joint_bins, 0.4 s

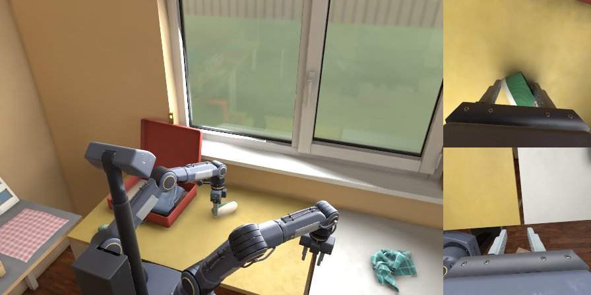R joints -65 -14 -99 84 -26 85 -36, 279 -542 203, 0 10 -100, 1 -99 -10, 44. L joints -27 71 -11 45 -2 80 126, 580 -32 30, -16 -3 -99, 97 20 -16, 68. Torso joints 418. Base. Camera -674 -630 1245, 78 35 -52, 39 -92 -3

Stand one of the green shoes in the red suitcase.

128 128 128 128 128 128 128 102 127 127 128 129 128 128 129 209 128 128 128 128
